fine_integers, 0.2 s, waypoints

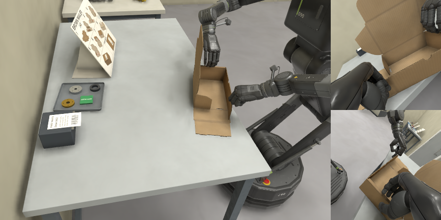R 400 -138 893, 0 2 -100, 5 100 2, 20, tips 15 29 124, 21 64 125, 4 65 125, -12 65 121, -27 67 109. L 402 138 859, 19 -28 -94, -92 29 -27, 0, tips 21 -44 81, 17 -47 124, 6 -44 74, -10 -40 66, -22 -38 59. Base. Camera 925 904 1551, -21 -73 -65, -97 24 4
40025,-13760,89311,747,31396,353,1967,1454,2942,12417,2094,6366,12484,360,6451,12503,-1245,6518,12146,-2742,6712,10932,40212,13823,85862,17812,-25202,5366,0,2082,-4374,8050,1734,-4694,12421,609,-4361,7425,-981,-4044,6612,-2200,-3831,5945,0,0,0

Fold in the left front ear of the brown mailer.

39859,-13983,88209,711,31421,27,2337,1465,2927,12421,2095,7087,12693,375,6511,12550,-1249,6558,12149,-2724,6684,10929,40080,10754,85961,17344,-25152,4250,0,2046,-4393,8051,1652,-4811,12467,646,-4426,7504,-998,-3965,6637,-2195,-3833,5937,-5,2,-1
